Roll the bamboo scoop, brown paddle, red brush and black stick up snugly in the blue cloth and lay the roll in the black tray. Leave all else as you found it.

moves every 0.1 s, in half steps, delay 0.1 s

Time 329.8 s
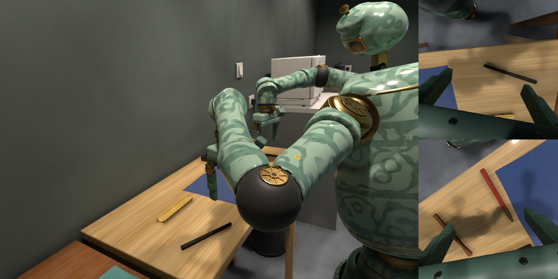C517 R553585502500600500423500437110e618523533 L509582405500600500423500436110e518548337

hold
B502499504
B506495514
R500500500 L500500500 B511490528
B517485541
B521482550
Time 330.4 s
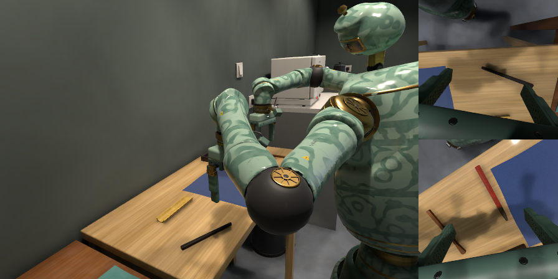C517 R547585502500600500428500431110e610523538 L510582402500600500428500431110e524548334

B524481556
B525481558
B524481556
B520483549
L502498500 B516486538
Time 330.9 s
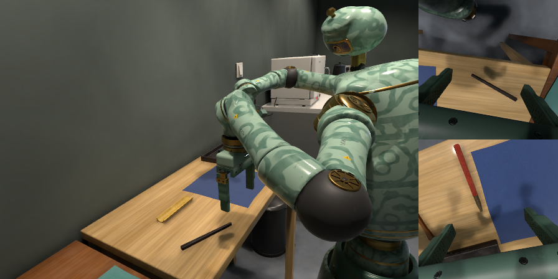C517 R530586499501600500443500418110e584523546 L513582393500600500443500418110e541549330

B511491525
B505496512
hold
hold
hold
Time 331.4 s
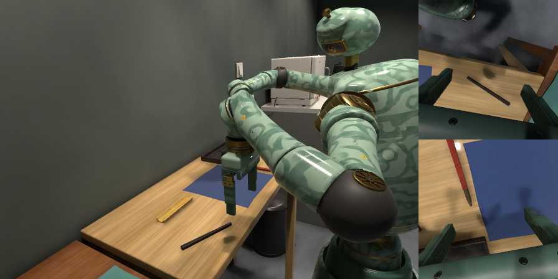C517 R527585497501600500447500415110e578523548 L515582391500600500447500415110e545548329

hold
hold
hold
hold
hold
L500500502502502500500
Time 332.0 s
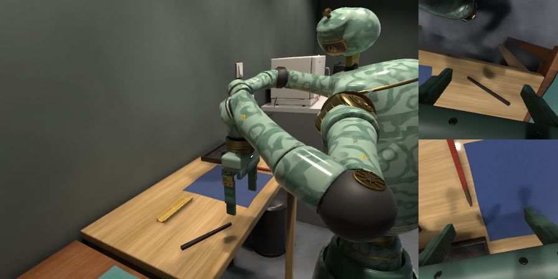C517 R527586498501600500447500415110e578523548 L515582392500600500447500415110e545548329

L498502502502504498500
L494504504504504498500
L492506506506506498500e496516506
L492508508508508496500e496522506
L490510510510510496500e496520506
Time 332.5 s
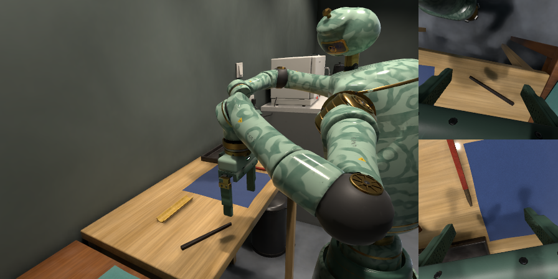C517 R527585498501600500447500415110e579523547 L513583393503600504443505418110e544551330

L489512514510512496500e492520508
L487512517510514496500e490522508
L485512519512516495500e489526512
L483516523514518495500e489528512
L481518527516520495500e485532519
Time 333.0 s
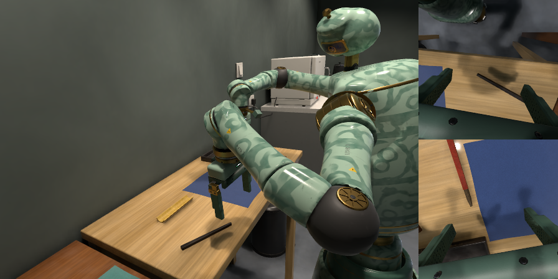C517 R527585498501600500447500415110e578523548 L509587398509599514433516428110e541557333

L481518531516522495500e481530521
L479518535516524497500e477530525
L478518539516528499500e475526525
L478518543516530499500e471524529
L476516547514532501500e465520533
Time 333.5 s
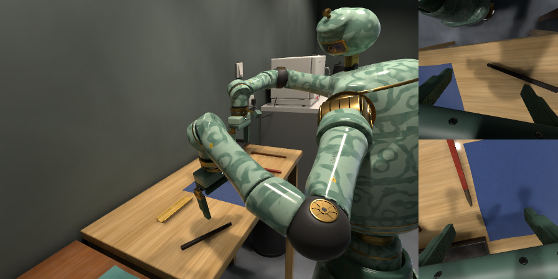C517 R527585498501600500447500415110e578523548 L503592407517596524418527449110e535564339

L474516549514532503500e465520535
L474514551514534503500e464516538
L474512551512536505500e462510540
L474510551510536508500e460502542
L472508551508536508500e460496540
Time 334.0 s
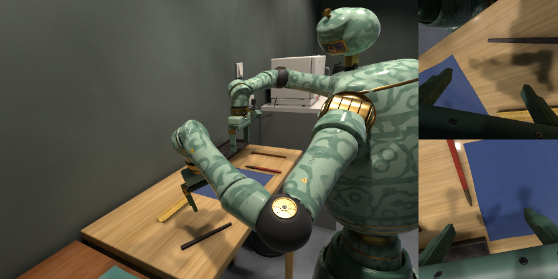C517 R527585498501600500447500415110e578523547 L496596420522594527406528480110e524566349

L472506549506536510500e458490542
L470504543503536512500e460482540
L468502539501536514500e463476536
L467498533501534514500e465470535
L465496527499532514500e469468531
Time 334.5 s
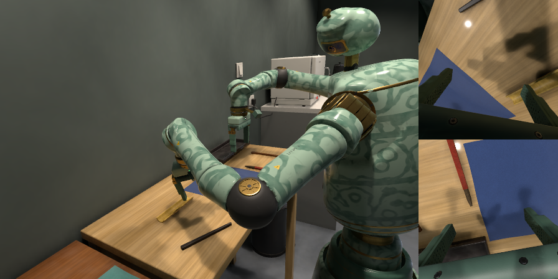C517 R527586498501600500447500415110e578523547 L487597431521595522403519513110e514561360

L463494522497530514500e471464529
L463492516495528516500e473462527
L462488510493524516500e479460521
L462486504493522514500e481460521
L462484500493520514500e485460519
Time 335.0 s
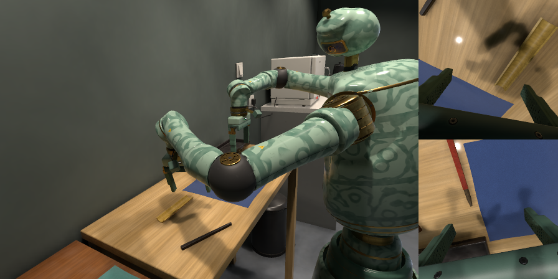C517 R527586498501600500447500415110e578523548 L477595435513598512407508536110e507551367

L464484496493518514500e489464514
L466484493493516512500e491466512
L468484491493514512500e492468510
L472484491492510510500e494472508
L478486491492508508500e496476506
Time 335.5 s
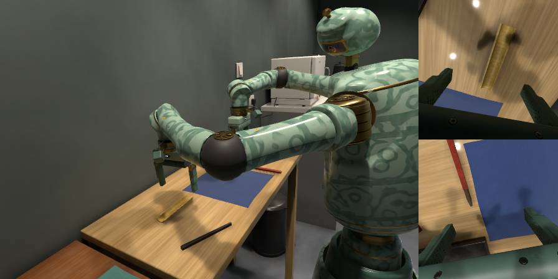C517 R527586498501600500447500415110e578523548 L468591433504600503413502548110e504542370

L484488493494506506500e496482506
L486490495496504506500e498486504
L492492496498504504500e500492500
L498496498
L500498500500500500500
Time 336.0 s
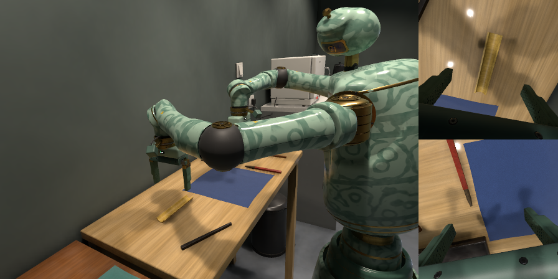C517 R527586498501600500447500415110e578523548 L465589432500600500415500552110e504539371

hold
hold
hold
hold
R521504519 L506526504500500500468
R542508540 L508554510500500500460
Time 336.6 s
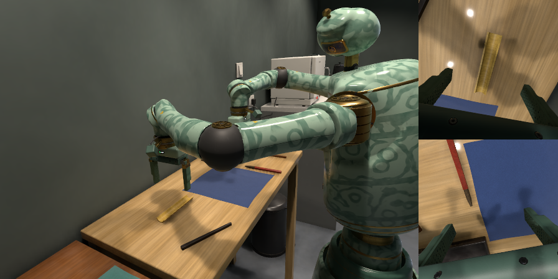C517 R528586499501600500447500415110e580523549 L465591432500600500414500552110e504540371

R561512561 L511572514500502500460
R569514569500500500497 L510574512500502500460
R575514573 L506562506
R575514573502500500474 L502546502500500502460
R575516573 L502534500500500502480
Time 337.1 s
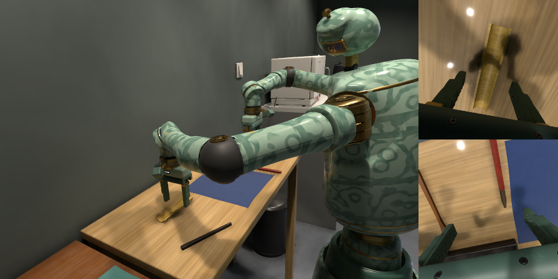C517 R545590517500600500447500415081e597524566 L467608435500600499415500553052e504548373

R575516573500500500475 L502528500
R575516573 L502516500
R571516569500498498488
R554512556
R538508538502500498500
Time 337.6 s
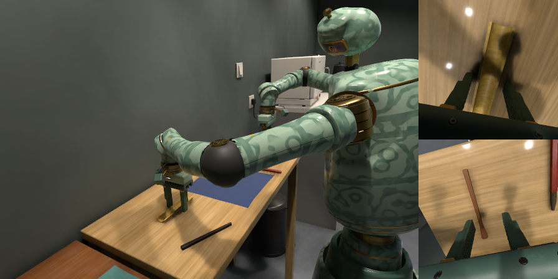C517 R563594534499600499448499415044e621526577 L467611435500600500415500553050e504549373

R521504521
hold
hold
hold
hold
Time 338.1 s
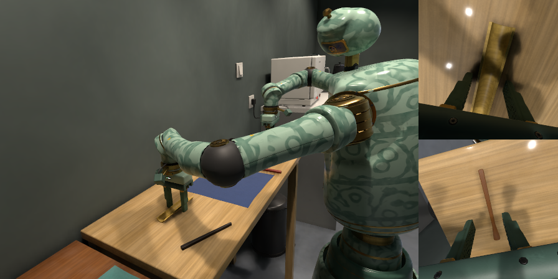C517 R566594537500600500447500415044e624527578 L467611435500600500415500553050e504549373

hold
R498498502
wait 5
L502508498
hold
L502506500
hold
hold
hold
L502504498
hold
hold
hold
L502498500
L502494500500500500460
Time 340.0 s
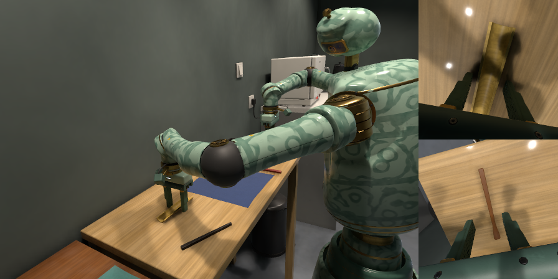C517 R566594537500600500447500415044e624527578 L467611435500600500415500553050e504549373

L500492500500500500460
L500494498500500500460
L500498500500500500490
R500504498500500500488 L502494500500500500490
R498526498 L502466500500500500490
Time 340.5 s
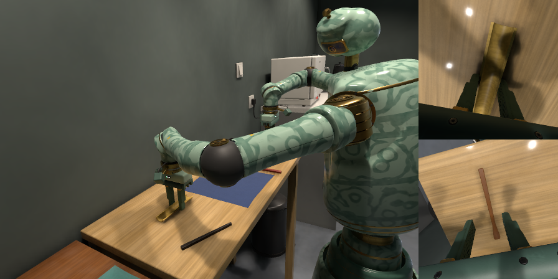C517 R566594537500600500447500415044e624527578 L467610435500600500415500553030e504549373

R496550498 L506440504
R498554500 L529438527
R500546500 L556456552500500498500
R500538500 L575476567
R500532500 L583492573500502498500
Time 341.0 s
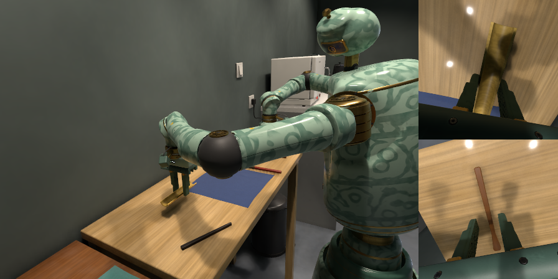C517 R565606537500600500447500415032e621533578 L474598442500600500415500552030e502543376

R500518500 L587500574
L587500576
L585500574
L585502574
L585502574
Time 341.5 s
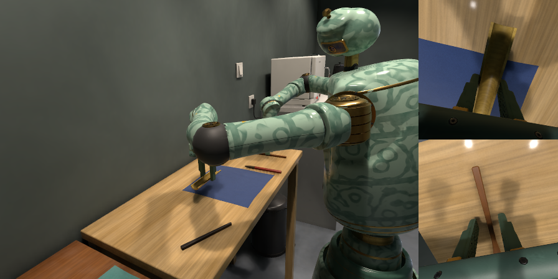C517 R565609537500600500447500415032e621534578 L497598462500600500415500553030e499543392

L581506571502502500500
L560526551
L535548531
L514548511
L506536502
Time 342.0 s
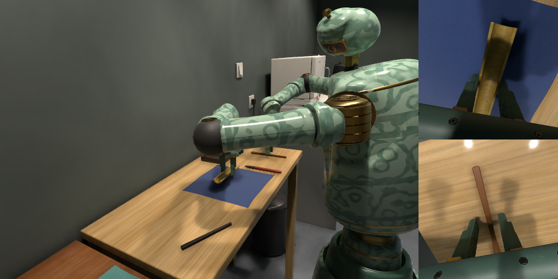C517 R565609537500600500447500415032e621534578 L512605476500600500416500554030e499547405

L502520498500500500500
hold
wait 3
L500498500
R502498498
hold
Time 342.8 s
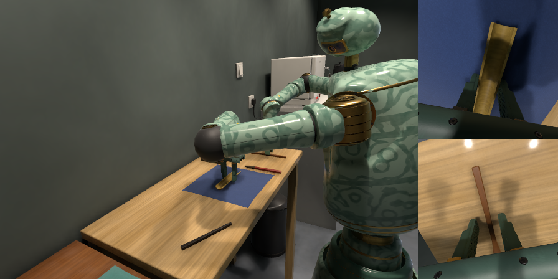C517 R565609537500600500447500415032e621534578 L512609476500600500416500554030e499549405

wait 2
R502502500
R502506500
R500508500
R500506500
R500506498 L500498498
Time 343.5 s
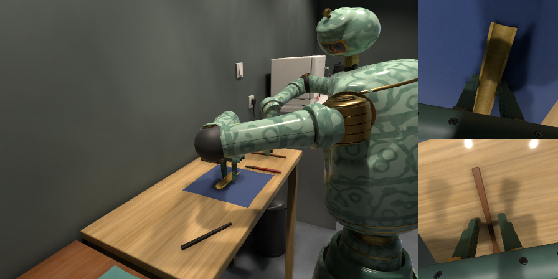C517 R565610537500600500447500415032e621535578 L512609476500600500416500554030e499549405

R502506498
R502506500
R502506500
R500504500
R500504498
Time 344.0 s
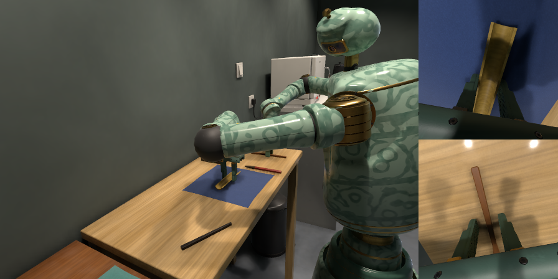C517 R565612537500600500447500415032e621536578 L512609476500600500416500554030e499549405

hold
hold
hold
R502504500
hold
R502506500
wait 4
R502504500
hold
hold
hold
R502498500 L500502500
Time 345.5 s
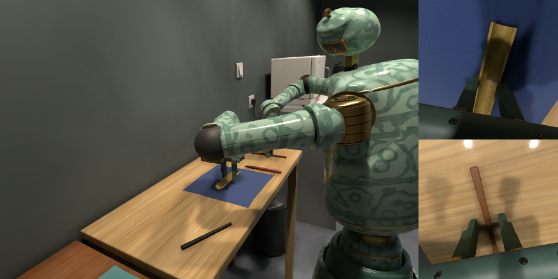C517 R565612537500600500447500415032e621536578 L512609476500600500416500554030e499549405

R502494500500500500468 L500504500500500500512
R500492500 L502504500
hold
hold
R500494498500502500500 L500496500
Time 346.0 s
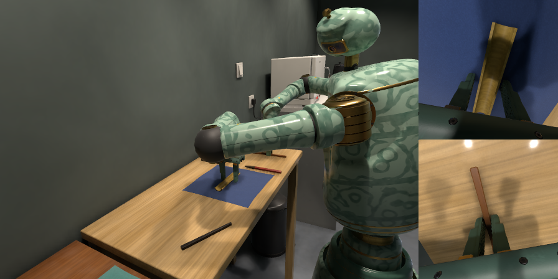C517 R565611537500600500447500415012e621535578 L512610476500600500416500554042e499549405

R502470498500508500500 L500478500500502500500
R498444496500520500500 L500456496
R481438479498536500500 L495438480500506500500
R462450456498550500500 L490434462500512500500
R443472436500556500500 L481454435500514500500
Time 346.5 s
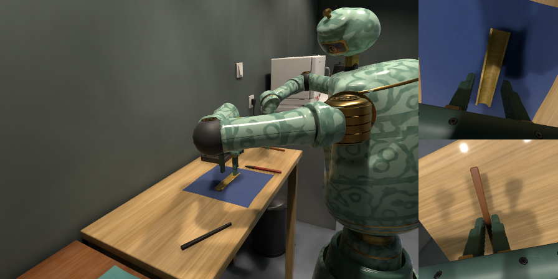C517 R561600532500600500428500431012e617531577 L511598472500600500418500558042e498542401

R433492425500556500500 L474478411500514500500
R429500419500554500500 L472490399500514500500
R429500419498554502500 L472492397498514500500
R429500419498554502500 L472494397498512500500
R429500419498554502500 L472494397498512500500
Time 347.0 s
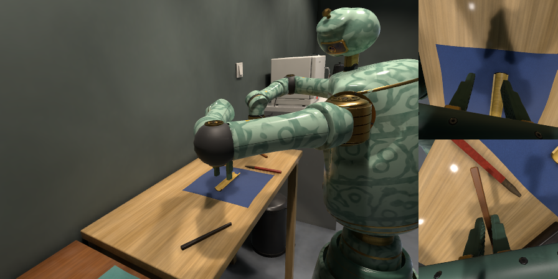C517 R543599512501600500403501475012e592534564 L504594447500600501426499567042e503541374

R427500419500554502500 L472494397498514498500
R427502419500554502500 L472492397498514498500
R427502419500554502500 L472492397500512500500
R429502421500554502500 L472494399500512500497
R429500421500554502500 L472494399498512500497
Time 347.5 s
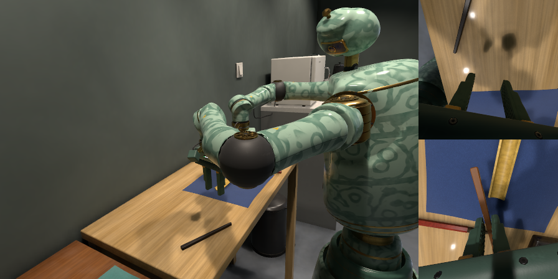C517 R524599490501600500403501524012e573538542 L496593420501600501435500576041e516540350

R431502423500552502500 L472492401498512500500
R443518438500542502500 L474492407498512500500
R460532460500528504500 L476494417500510502500
R479536483500514504500 L484496443500508502500
R494532496e500530492 L491496466
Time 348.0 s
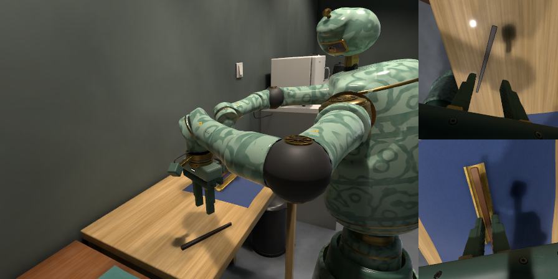C517 R511605476501600500416500554012e565543524 L490591398500600501443499582039e530538337

R498520502 L497496484498502500500
R500508502 L500498494
hold
hold
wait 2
L502500502
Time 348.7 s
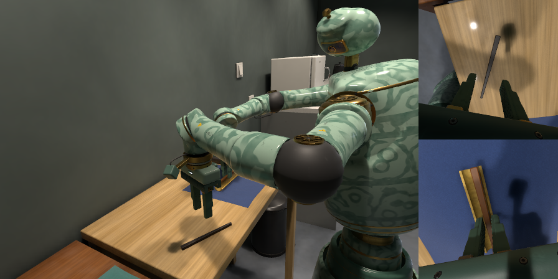C517 R511607476500600500416500554012e566545524 L490591396500600500443500582039e531538336

hold
hold
hold
R504502498
R506504496500500500510
R506504498500500500508
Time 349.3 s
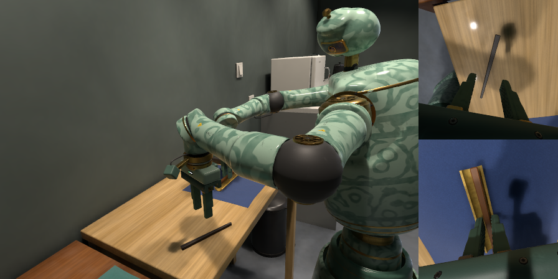C517 R512608476500600500416500554021e566546524 L490591396500600500443500582039e531538336

hold
R502498500
R500494500500502500500 L502502502500500500491
R500478500500506500500 L504524504500502500500
R504460500500516500500 L508546506
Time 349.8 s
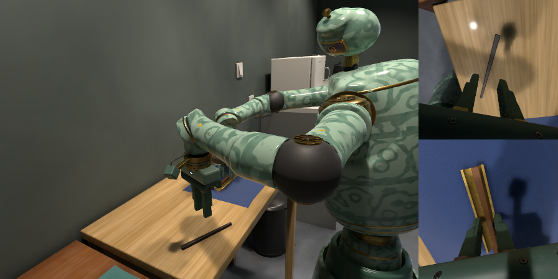C517 R512606476500600500417500556020e566545524 L490593396500600500444500583030e531538337

R512452505500534500500 L508558504500502500500
R521454513498552500505 L506556502
R535466523498560500500 L504546502
R545480530500562500506 L502532502500500500497
R552488536500562498500 L502526500
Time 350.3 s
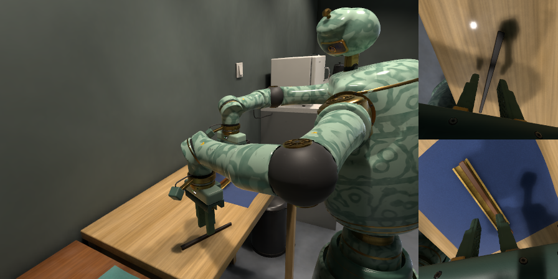C517 R518597480499600500449500586030e569541533 L491606397501600500444501583028e530540337

R556490536500562498504 L502524500
R558492538500562498500e532520555 L502516500
R560492538500562498504 L502504500502500502500
R558492538500562498500
R558492536500562498504
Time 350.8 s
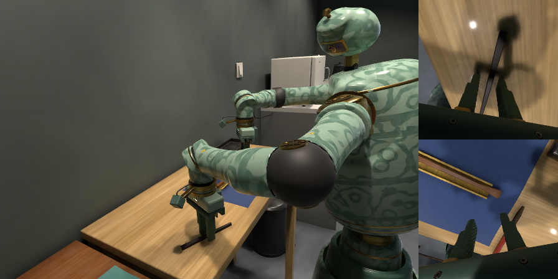C517 R533594490499600499504501600038e577546548 L491610397500600500444500583027e530540337

R558492536500562498500 L500500500
R558492536500560498503
R547494530500550498500
R535496523500536498500
R518498511502520498500
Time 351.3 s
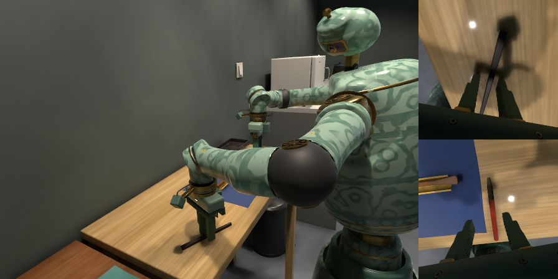C517 R546592498499600499549501587045e586549558 L491610397500600500444500583027e530540337

hold
R500498500500500500500
hold
R502500500
L500498500500500500473
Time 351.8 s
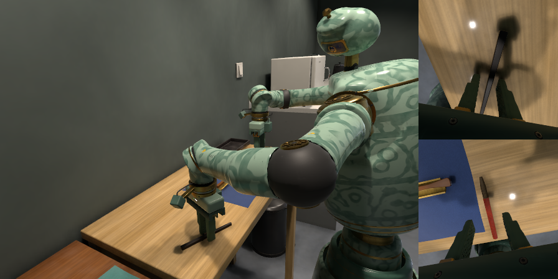C517 R546592499500600500552500585045e587549558 L491610397500600500444500583027e530540337

hold
hold
L502500500
R502502498500500500490 L502494500
R510522494 L502470500500498500500
R520546489500502500496 L502444504500494500500
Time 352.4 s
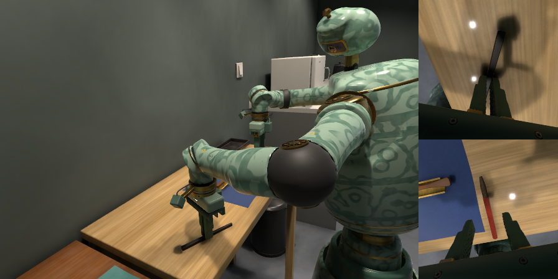C517 R547593498500600500552500585035e587550558 L491609397500600500444500583008e530539337

R520558489e510548496 L509436528498490500500
R514558491 L516444557498486500500
R506548496 L524466583500486498500
R502536500 L530488595500486498500
R500528500 L532500601500486500500e435506571
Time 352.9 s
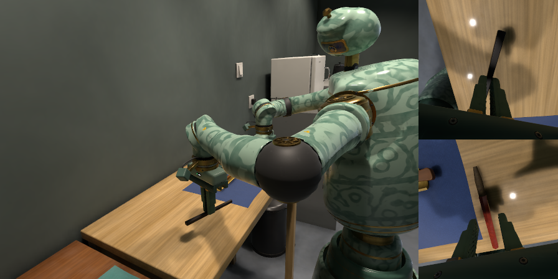C517 R550607496500600500553500585033e589560557 L495596410500600500436500577008e521541345

R502526500 L532500603500486500500
R502516500e500502500 L532500603502486500500
R500506500 L532502601502486500500
L532500601502486500500
L532500601502486500500
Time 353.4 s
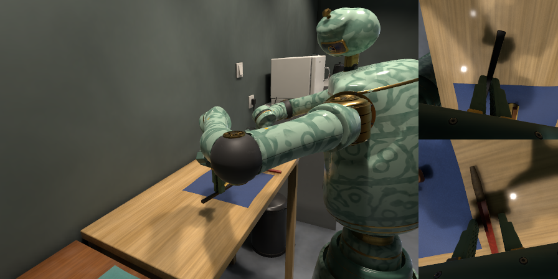C517 R550611497500600500553500585033e589561557 L503597437500600500426500568008e505542368

L532500603502486500500
L530500603500486500500
L530500601500486500500
L532502597502488500500
L525514579502490500500
